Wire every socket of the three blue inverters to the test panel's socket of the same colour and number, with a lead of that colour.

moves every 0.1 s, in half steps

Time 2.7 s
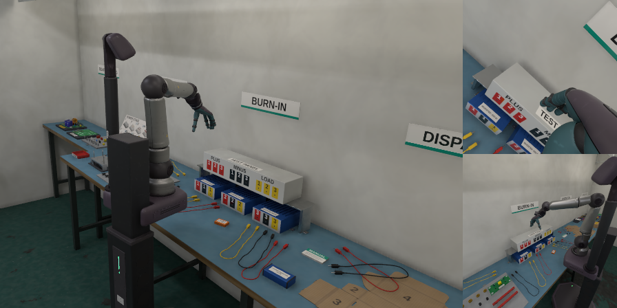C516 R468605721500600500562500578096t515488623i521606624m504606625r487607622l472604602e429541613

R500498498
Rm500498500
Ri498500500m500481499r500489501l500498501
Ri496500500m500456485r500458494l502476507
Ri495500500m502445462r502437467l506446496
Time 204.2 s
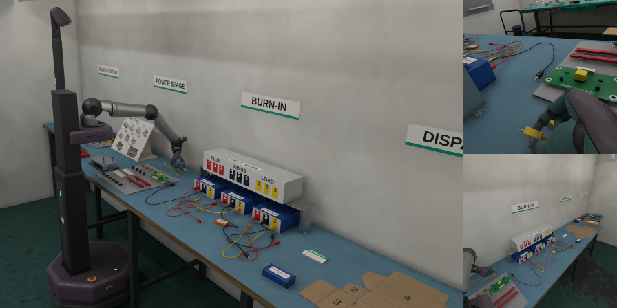C516 R431704835561571465450500413002t514535624i516559626m506545564r490543557l478541552e377608826

R497460459500488500500
R497432433500480500500
R493416416500474500500
R493404404500470500500t502511497i501488496m500500499l500501499
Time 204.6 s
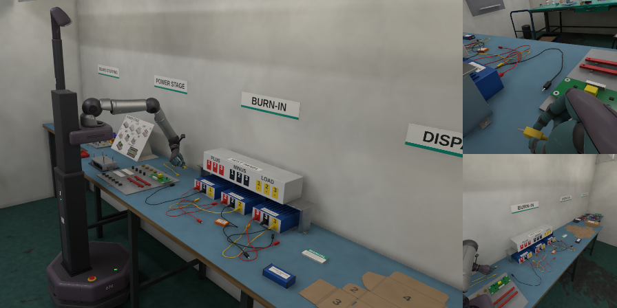C516 R431695827565571471459500409002t514535624i516559626m506545564r490543557l478541552e381594818

R491398395500468500500t502513496i501486495
R490398389500466500500t502510498i501489497r500501499e497360408
R491404383500464500500t502511497
R490420373500462500500t502510497
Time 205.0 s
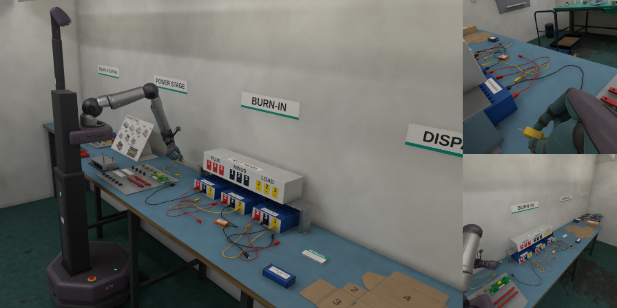C516 R430679810569570484478500403002t514535625i516559626m507545563r490543556l478542551e382569804

R490440363500458502500
R489470356498456502500
R492500353498454502500
R499528356500454500500e499494405
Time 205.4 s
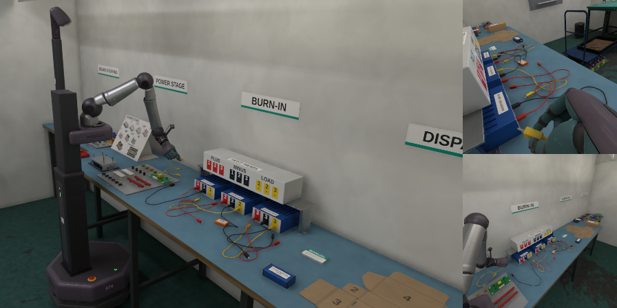C516 R429672787571571501502499400002t514535624i516559626m507545563r490543556l478542551e378555789

R513546360500454500500e509520396
R530556367500454500500t501512497i502487496
R547558372500452500500t502514496i503485495
R566558381500452500500t502516495i503484494
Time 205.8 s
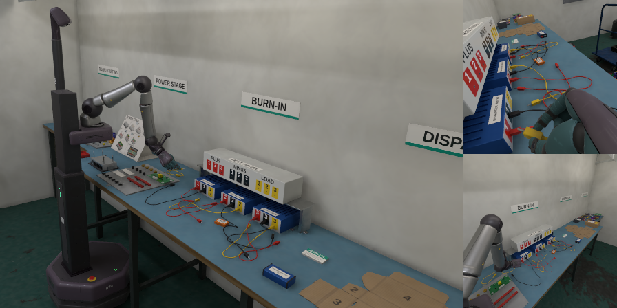C516 R433680766568571520528500404001t514535625i516559626m507545563r490544556l478542551e379560771

R579556385500452500500t503517494i503482493
R589554391500454500500t503519493i503480492
R594554394498454500500t503520493
R598552396498454500500
